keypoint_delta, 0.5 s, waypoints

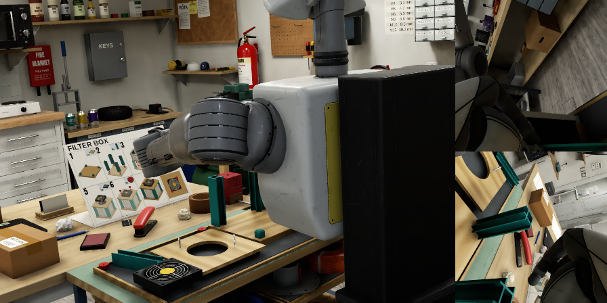R 66 401 1827, -33 82 47, -86 -5 -52, 25, tips 14 22 134, 16 80 135, 7 47 80, -11 43 71. L 175 455 1676, 25 82 51, -91 2 41, 0, tips 17 -42 134, 18 -60 135, 7 -49 67, -11 -46 60. Base. Camera 617, -1 21 98, 100 7 0

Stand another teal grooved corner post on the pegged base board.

R500500500504500502496500498t500500500i500500500m500500500r500500499 L500500500494500503506500498t499506500i499492500m500501505r500501506
